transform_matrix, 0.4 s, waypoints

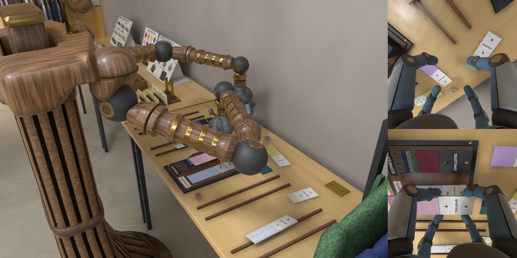R 533 -193 109, 0 0 -100, 68 -74 0, 80, tips 0 -50 178, 49 -1 178, -1 49 178, -50 0 178. L 763 7 115, 0 0 -100, 4 100 0, 100, tips 0 60 178, 60 0 179, 0 -60 179, -60 0 179. Base. Camera -183 -1224 928, 42 76 -49, 86 -50 -4
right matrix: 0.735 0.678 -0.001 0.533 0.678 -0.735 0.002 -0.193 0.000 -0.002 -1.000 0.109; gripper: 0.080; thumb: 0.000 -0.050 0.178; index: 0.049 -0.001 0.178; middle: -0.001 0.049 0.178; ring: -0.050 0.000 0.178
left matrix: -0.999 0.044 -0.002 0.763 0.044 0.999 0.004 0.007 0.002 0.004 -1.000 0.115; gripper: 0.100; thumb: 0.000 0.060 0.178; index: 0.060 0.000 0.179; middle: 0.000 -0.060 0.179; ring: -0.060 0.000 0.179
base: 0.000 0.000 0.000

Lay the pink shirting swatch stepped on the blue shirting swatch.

right matrix: 0.734 0.679 -0.001 0.531 0.679 -0.734 0.002 -0.193 0.001 -0.002 -1.000 0.089; gripper: 0.065; thumb: 0.000 -0.045 0.177; index: 0.041 0.003 0.176; middle: 0.004 0.042 0.176; ring: -0.041 -0.006 0.176
left thumb: 0.000 0.059 0.178; middle: 0.000 -0.060 0.178; ring: -0.061 0.000 0.179
